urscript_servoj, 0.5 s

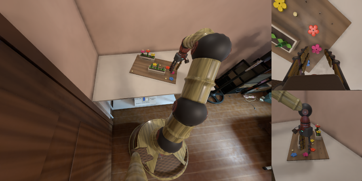R joints 29 24 18 79 0 58 -40, 602 -316 61, 0 0 -100, 18 -98 0, 57. Torso joints 14. Camera 43 176 730, 50 -9 -86, -18 -98 0
servoj([0.5059, 0.4272, 0.3200, 1.3794, -0.0003, 1.0079, -0.6898])
rq_move(146)
set_torso([0.014])

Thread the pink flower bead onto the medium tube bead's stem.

servoj([0.5084, 0.4477, 0.3457, 1.3879, 0.0004, 0.9537, -0.6930])
rq_move(155)
